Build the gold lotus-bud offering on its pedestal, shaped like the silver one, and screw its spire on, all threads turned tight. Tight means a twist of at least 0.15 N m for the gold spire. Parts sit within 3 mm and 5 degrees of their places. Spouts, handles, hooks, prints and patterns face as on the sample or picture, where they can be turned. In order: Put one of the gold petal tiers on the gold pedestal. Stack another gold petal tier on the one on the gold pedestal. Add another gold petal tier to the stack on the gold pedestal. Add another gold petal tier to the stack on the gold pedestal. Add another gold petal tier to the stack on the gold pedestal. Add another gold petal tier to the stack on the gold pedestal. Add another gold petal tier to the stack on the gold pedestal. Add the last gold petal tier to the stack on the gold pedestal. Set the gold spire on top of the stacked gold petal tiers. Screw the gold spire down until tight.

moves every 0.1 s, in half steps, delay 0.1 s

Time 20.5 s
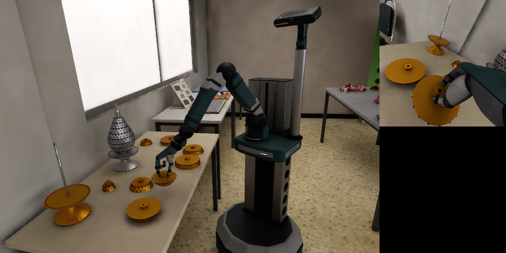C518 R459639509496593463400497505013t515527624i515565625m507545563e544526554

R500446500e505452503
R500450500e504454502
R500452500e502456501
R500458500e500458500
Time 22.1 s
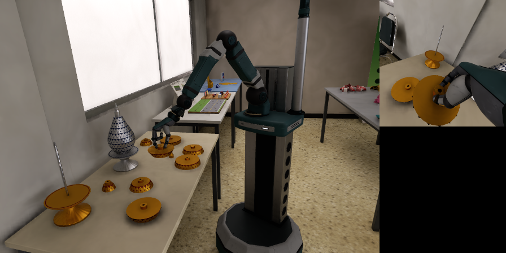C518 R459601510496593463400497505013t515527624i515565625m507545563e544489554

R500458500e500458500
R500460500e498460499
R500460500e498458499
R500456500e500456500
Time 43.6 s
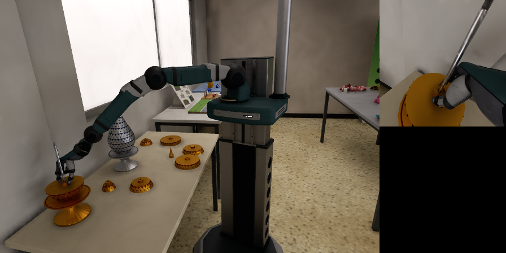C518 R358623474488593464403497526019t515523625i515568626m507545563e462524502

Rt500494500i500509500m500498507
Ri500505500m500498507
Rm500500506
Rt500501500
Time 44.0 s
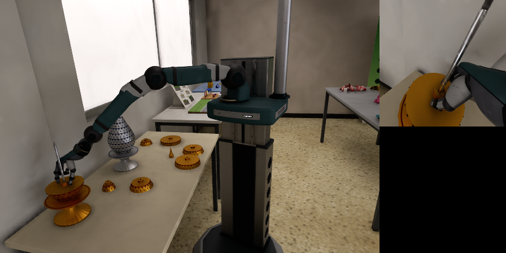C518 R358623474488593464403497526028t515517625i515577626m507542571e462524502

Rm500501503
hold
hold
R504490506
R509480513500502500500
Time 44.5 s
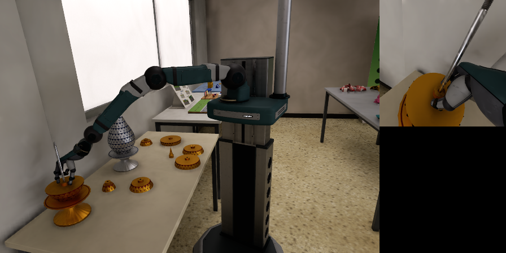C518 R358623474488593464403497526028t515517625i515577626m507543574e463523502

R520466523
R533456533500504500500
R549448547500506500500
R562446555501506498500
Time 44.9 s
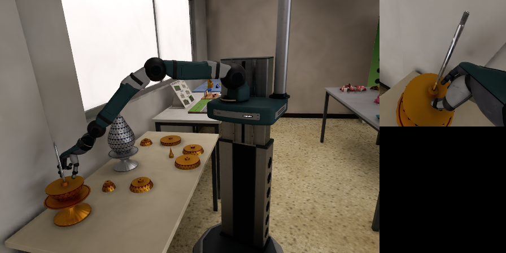C518 R363615479487593465404497528027t515517625i515577626m507543574e465508505

R572448560501508498500
R575452561501508498500
R577456562500508500500
R580458561500510500500
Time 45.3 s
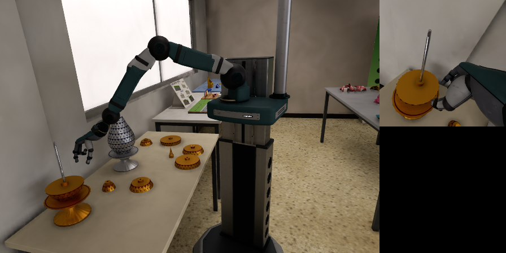C518 R378605492485593466406497533027t515517625i515577626m507543574e472489511

R581460562501510498500
R581460564501510498500
R581462564501512498500
R579462563499512497500
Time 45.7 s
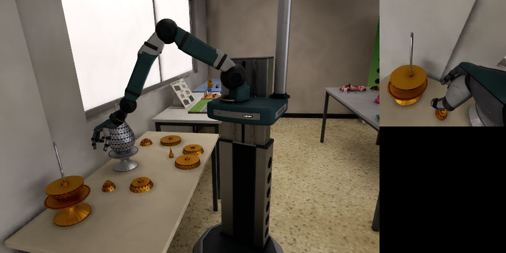C518 R395596505482592467409496540027t515517625i515577626m507543574e481474517

R574464559501512498500
R570466554501510498500
R558472547501510498500
R545478536501508498500
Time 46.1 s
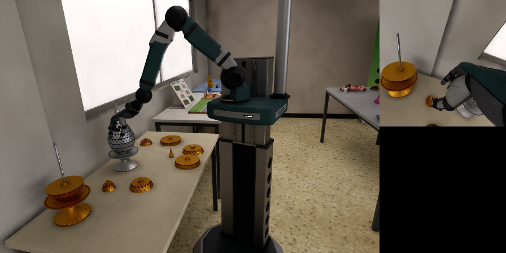C518 R410589517479593468412497548027t515517625i515577626m507543574e492464521

R529486527501506498500
R517492517
R509496509500502500500
hold
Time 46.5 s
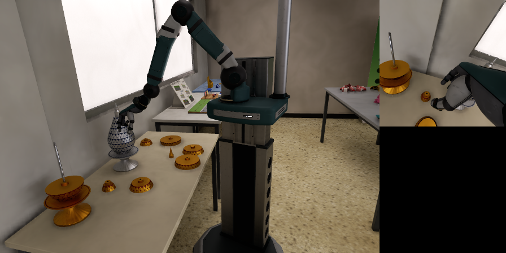C518 R416586522479593469414497551027t515517625i515577626m507543574e495461522

hold
hold
B500500498
B502500492
B505500482
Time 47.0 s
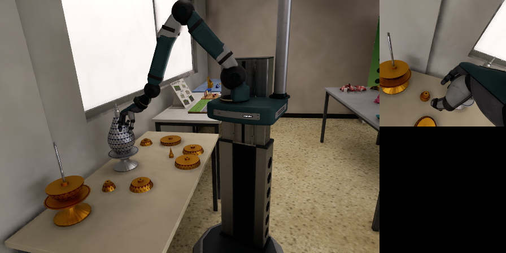C518 R416586523478593469415497552027t515517625i515577626m507543574e495461523

B508500472
R500502500 B510500463
R499500502 B512500455
B514499447
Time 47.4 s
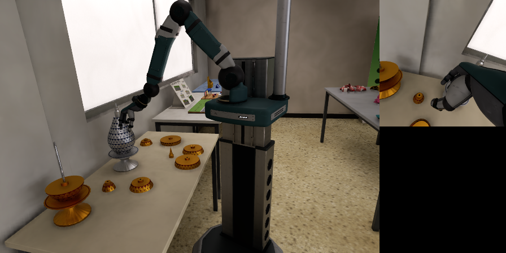C518 R414586534475593472420497560027t515517625i515577626m507543574e492461526

R499500502 B516499439
B517499434
B519499429
B520499424
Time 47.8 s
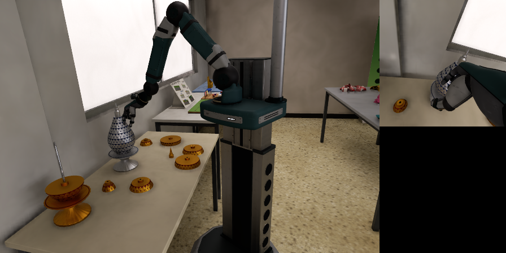C518 R412586555470593477433497574027t515517625i515577626m507543574e488461532

B521498419
B522498417
R501500503 B522498417
B522498418
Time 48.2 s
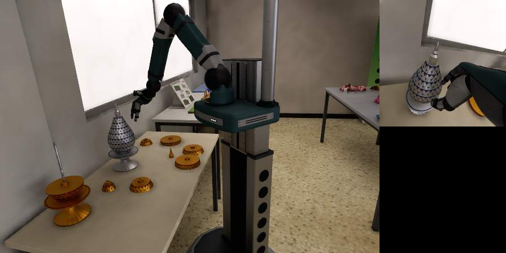C518 R417586582466593485453497588027t515517625i515577626m507543574e484461541

B522498419
B522498421
B520498424
R500500500 B519498427
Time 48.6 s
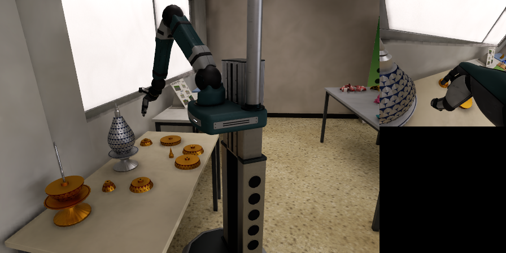C518 R427586606463593494476497597027t515517625i515577626m507543574e483461551

B517499433
B516499440
B514499446
B513499453
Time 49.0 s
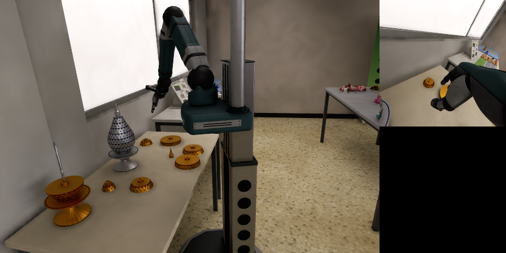C518 R438586623463593500494497600027t515517625i515577626m507543574e483461558

R500500500 B510499462
B508499471
B505499480
R501498498 B502499489
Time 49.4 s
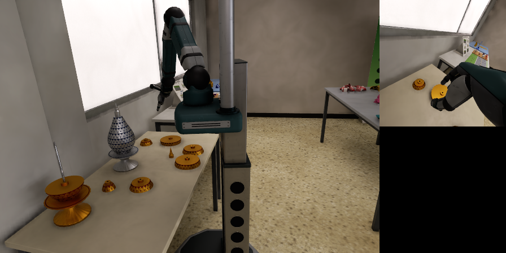C518 R444586630463593504503497600027t515517625i515577626m507543574e484461561

hold
hold
R500500500
hold
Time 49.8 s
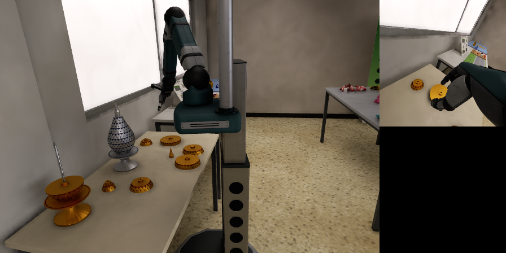C518 R445586630463593504503497600027t515517625i515577626m507543574e484461561

hold
hold
R502510505 B500500500
R505520513500502500500
R508536526500504500500
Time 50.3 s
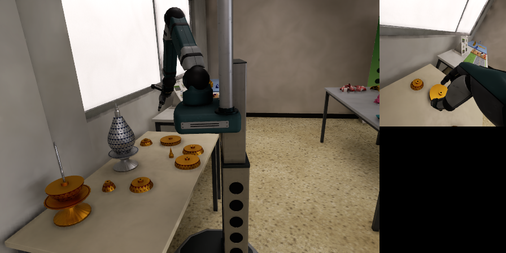C518 R446588632463593504504497600027t515517625i515577626m507543574e484463563

R512552536500506500500
R516568547500508500500
R521580554500508500500
R522586557500508500500
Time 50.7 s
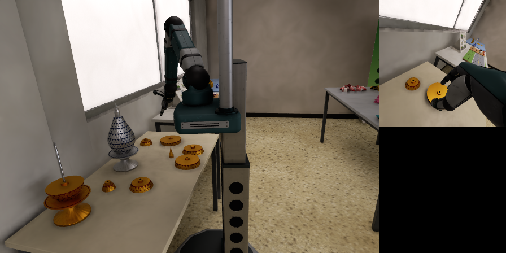C518 R448601641463593505508497600027t515517625i515577626m507543574e482474575

R523588559500508500500
R523588559502508501500
R525588560502508501500
R525586560500508500500
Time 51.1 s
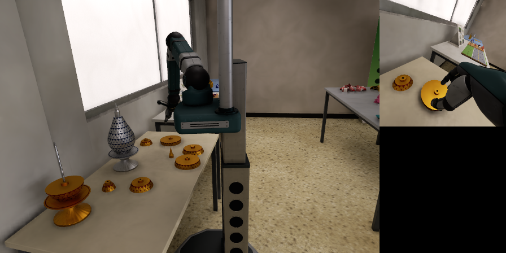C518 R453620653463593508514498599027t515517625i515577626m507543574e482492588

R525586560500508500500
R524582557502506501500
R523574550503506499500
R522562543
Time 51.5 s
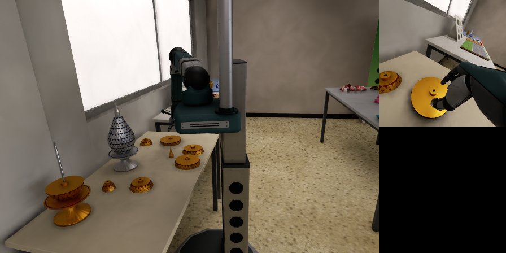C518 R457637665464593509519498598027t515517625i515577626m507543574e484511595

R517548534502504501500
R511532523
R507520514500502500500
R505510509
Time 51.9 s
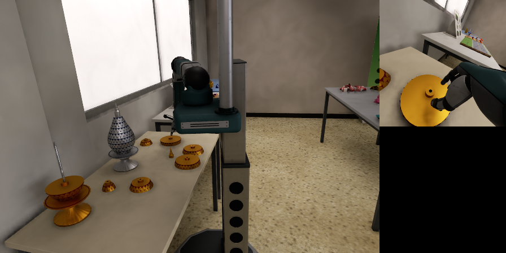C518 R459645670464593510521497598027t515517625i515577626m507543574e485520597

hold
hold
hold
R495504502
R489512506500498500500
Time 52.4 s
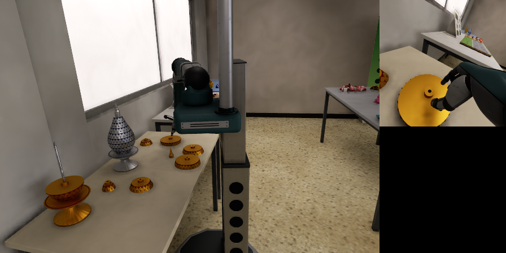C518 R459646671464593510521497598027t515517625i515577626m507543574e485521597

R482520509
R480526510500498500500t500506500i500493500
R480528510502498501500t500512500i500487500
R483528508500498500500t500506500i500493500
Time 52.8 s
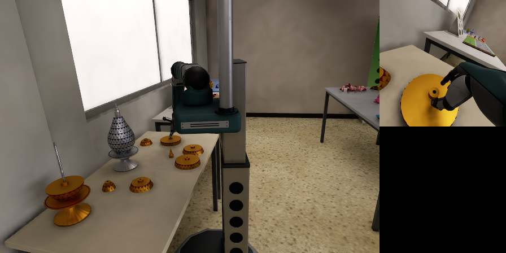C518 R455651673464593510519497598019t515523625i515571626m507543574e483528597

R491524505500498500500t501506499i501494499m500500499
R494518504t500504500i500496500m499500500
R497512501t500501500i500497500
R500506500t500507498i501491498m500500499
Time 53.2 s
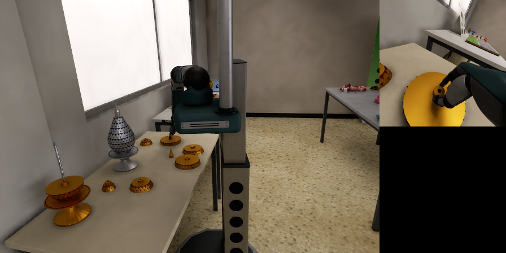C518 R454655674464593509518497598014t515526625i515567626m506543574e483532597

Rt501513496i502486495m500500497
Rt501515496i502484495
R500502500t501516496i502484495m500500497
Rm500500497
R500500500m500500497
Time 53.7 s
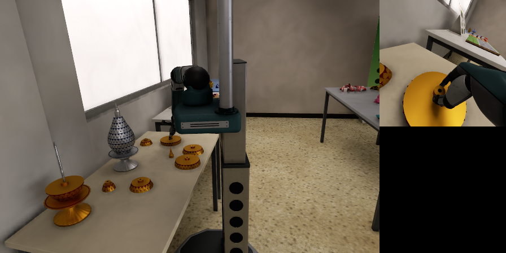C518 R454655674464593509519497598013t515527624i515565625m506544570e483533597

R497490497m500500497
R494476493500498500500
R486454487500496500500m500500497
R477436478500494500500
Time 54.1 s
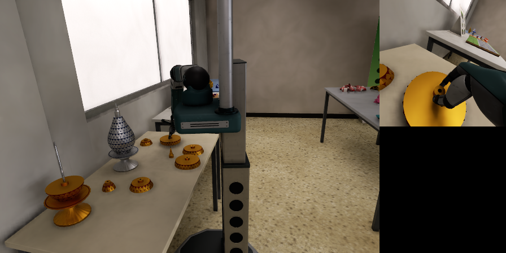C518 R452651673464593509517497598013t515527624i515565625m506544566e482527597

R469420468500492500500m500500497
R461408460500492500500
R457404456500490500500
R455404455500490500500m500501499
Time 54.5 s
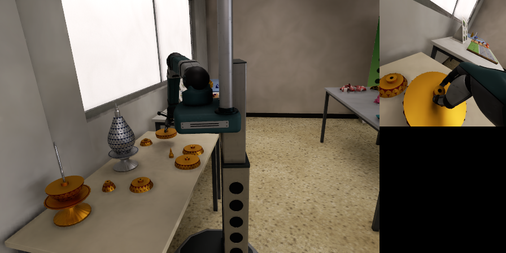C518 R445632665463593507512497599013t515527624i515565625m506544564e478508593

R453404454500490500500
R452404451498490499500
R451406449498488499500
R450406450500488500500
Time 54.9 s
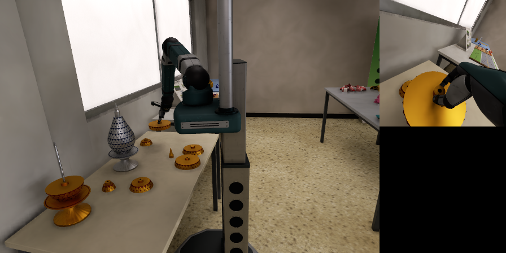C518 R436613655463593504504497600013t515527624i515565625m506545563e475489584

R452406451500488500500
R451406449498488499500
R451408449498488499500
R451408449499488502500
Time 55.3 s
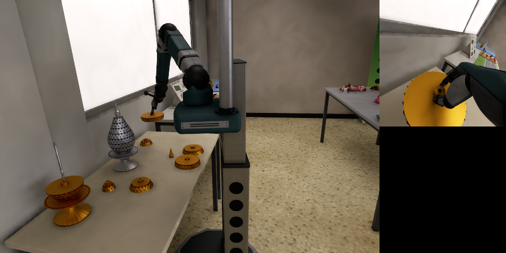C518 R427593645463593501495497600013t515527624i515565625m506545563e474474572

R450408446499488502500
R451410444500486500500
R452410442498486499500
R452412442498486499500
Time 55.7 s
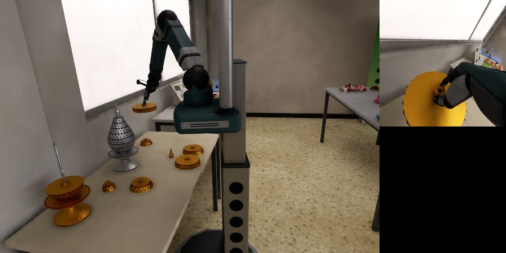C518 R417574633463593498486497599013t515527624i515565625m506545563e476462558

R452414438500486500500
R451416435500486500500
R451420431500484500500
R450426426500484500500
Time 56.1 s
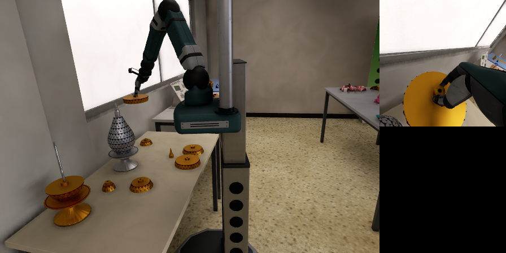C518 R408557620463593494475497597013t515527624i515565625m506545563e480453544

R449434419500482500500
R448444412498482499500
R449458406498480499500
R450472399500478500500
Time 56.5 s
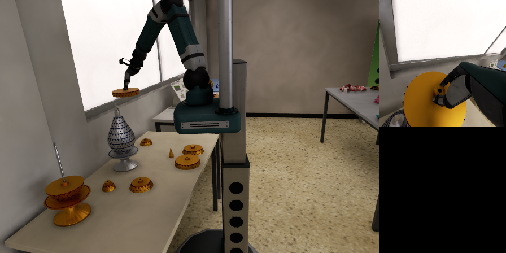C518 R398545602465593488462497593013t515527624i515565625m506545563e484449534

R450486395500476500500
R450496393499476502500
R451508391499476502500
R453516392498476499500
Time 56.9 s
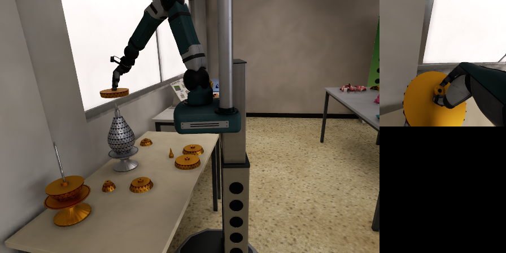C518 R388544581467593483447496585013t515527624i515565625m506545563e485448528

R456520391498476499500
R458522390499476502500
R459524388499476502500
R459524388498476499500
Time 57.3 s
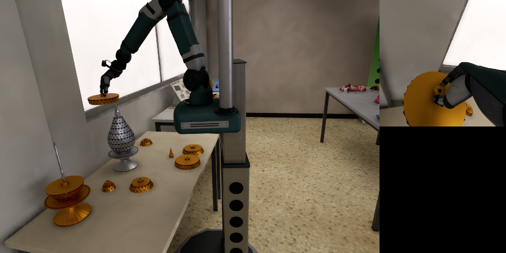C518 R380548559470593477433497574013t515527624i515565625m506545563e482448524

R461524389498476499500
R463522390499476502500
R466522387499476502500
R467522386500476500500
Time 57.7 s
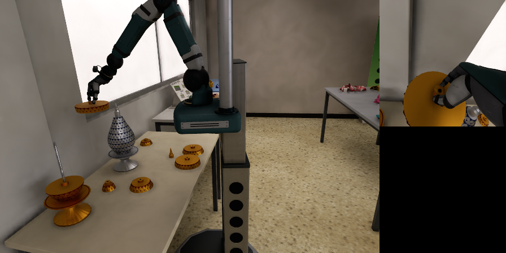C518 R373552536475593472421497562013t515527624i515565625m506545563e477449521

R467522386500476500500
R469524386500476500500
R471524387500476500500
R473524386499478502500
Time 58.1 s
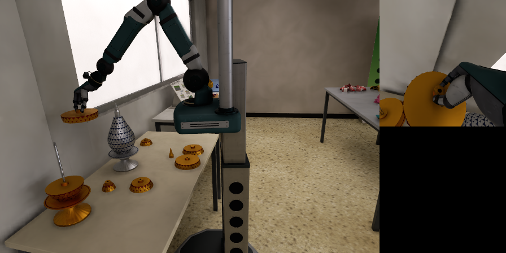C518 R366557514481593469412497547013t515527624i515565625m506545563e470452517

R472524385497478501500
R475524387498478499500
R475522392500480500500
R478520400499482502500
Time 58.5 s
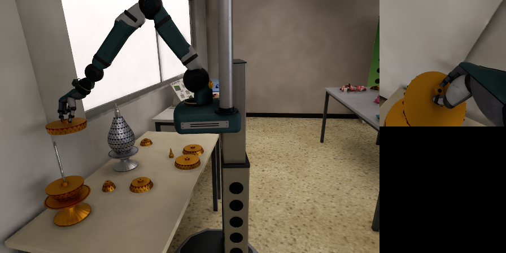C518 R361562491486593466405498532013t515527624i515565625m506545563e462456510

R482516415499484502500
R487514432499488502500
R493510453498492499500
R496504470498496499500
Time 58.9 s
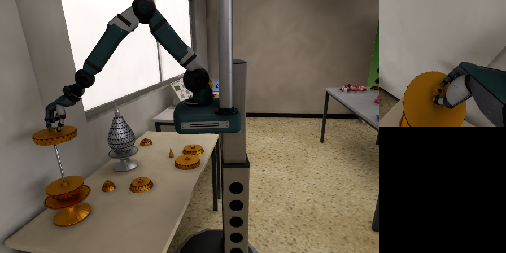C518 R358565476489593465403497524013t515527624i515565625m506545563e457460505

R498502486
R498500495
hold
hold
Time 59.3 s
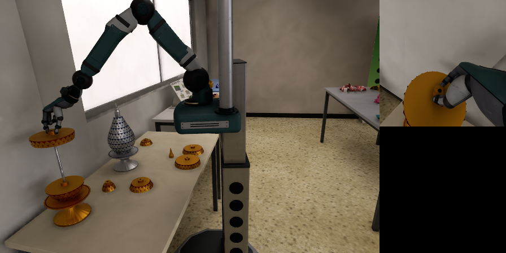C518 R358566474489593464403498523013t515527624i515565625m506545563e457460504

hold
R501506498
R499514497500498500500
R499520497
R501520498
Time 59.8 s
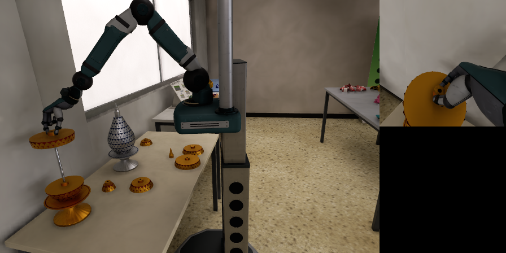C518 R358568474489593464403497523013t515527624i515565625m506545563e455461504

R502518501
R500514500
R500510500
R500506500
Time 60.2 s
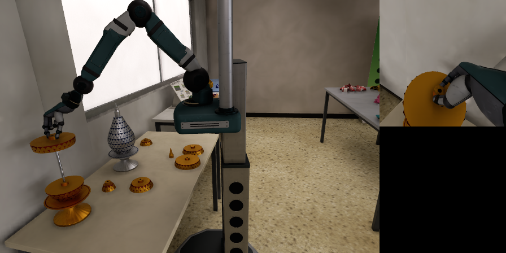C518 R358571474489593464403497522013t515527624i515565625m506545563e453463503

hold
hold
hold
R499510502
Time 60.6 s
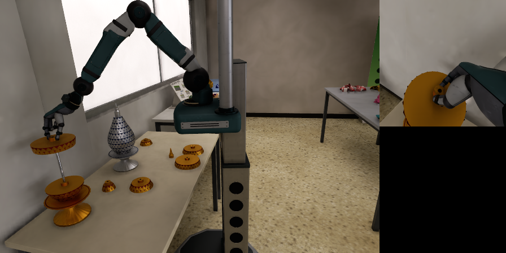C518 R358572474489593464403497522013t515527624i515565625m506545563e453463503

R500522500
R500536500
R500546500500500500500
R499558502
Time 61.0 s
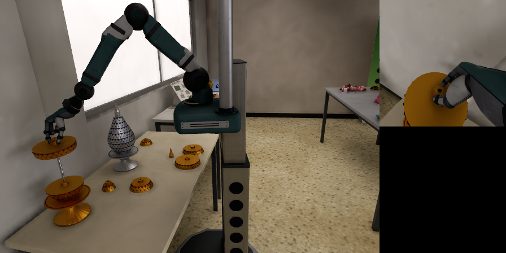C518 R358579474489593464403497522013t515527624i515565625m506545563e449466502

R500570500
R500584500
R500592500
R502588501
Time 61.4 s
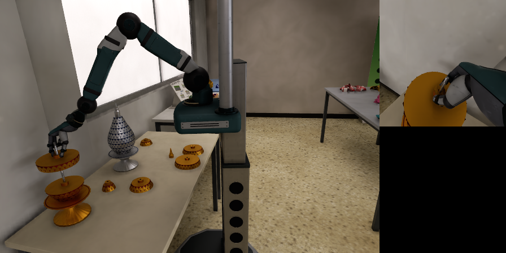C518 R358596474489593464403498522013t514527624i515565625m506545563e440476500

R500580500
R500566500
R500556500
R501542503
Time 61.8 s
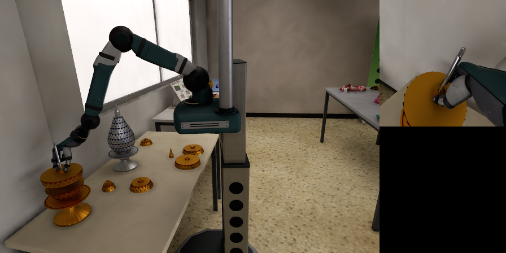C518 R358611474489593464403498522013t514527624i515565625m506545563e433487499

R501530503
R500518500
R500512500t502513497i502489497
Rt501504499i501496499
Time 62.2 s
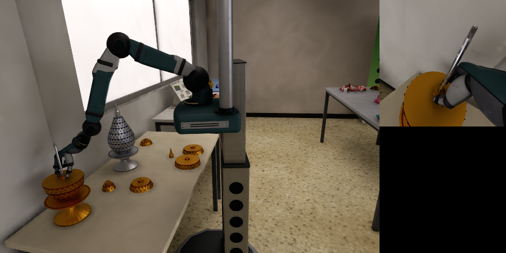C518 R358616474489593464403497522013t514527624i515565625m506545563e431490498

Rt500499500i500501500
Rt500497500i500503500
Rt500495500i500505500
Rt500491500i500510500m500499505
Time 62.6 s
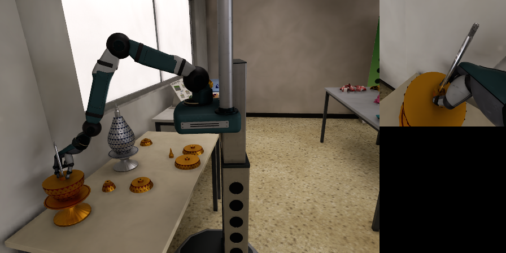C518 R358616474489593464403497522018t514523624i515569625m506545563e431490498

Rt501493500i500508500m500498507
Rt501496500m500499508
Ri500501500m500500506
Rm500501504
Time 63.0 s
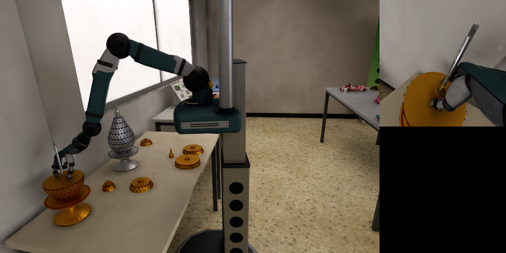C518 R358616474489593464403497522028t515517624i515576625m506543571e431490498

hold
hold
R505494509m500500501
R510488520500504500500
R523484537500506500500
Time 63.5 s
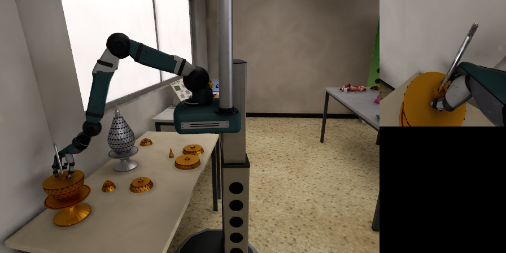C518 R358615475489593464403497523028t515517624i515576625m506544574e431489499

R534484555500510500500
R546486572500512500500
R553490584500514500500
R560492590500516500500
